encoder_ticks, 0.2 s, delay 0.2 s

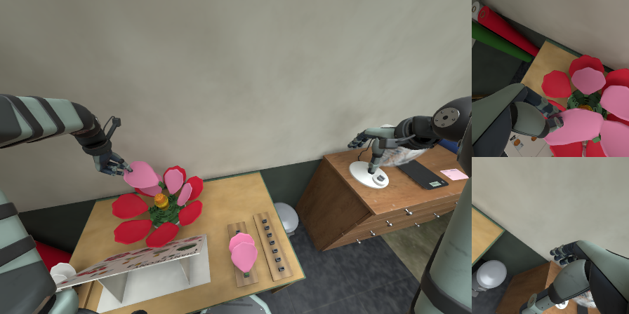R joints 160 -16 -55 114 -55 -20 -4, 454 -330 521, 0 0 -100, 100 0 0, 81, tips 13 -10 103, 18 89 104, 3 90 105, -11 90 102. L joints 151 20 -11 92 25 -51 58, 480 399 398, 7 -54 -84, 12 -83 54, 0, tips 12 -31 104, 20 -40 105, 5 -43 105, -9 -36 46. Torso joints 840. Base. Camera 135 6 826, 71 2 -71, 3 -100 0
3874,1869,1420,3344,1421,1820,1997,81,13,-10,103,18,89,104,3,90,105,-11,90,102,3761,2278,1917,3096,2334,1469,2704,0,12,-31,104,20,-40,105,5,-43,105,-9,-36,46,840,0,0,2048

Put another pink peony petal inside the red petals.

3872,1871,1420,3342,1422,1821,1998,81,13,-10,103,18,89,104,3,90,105,-11,90,102,3758,2276,1918,3093,2334,1467,2705,0,15,-44,100,19,-37,103,5,-38,102,-9,-36,46,840,-4,-3,2088
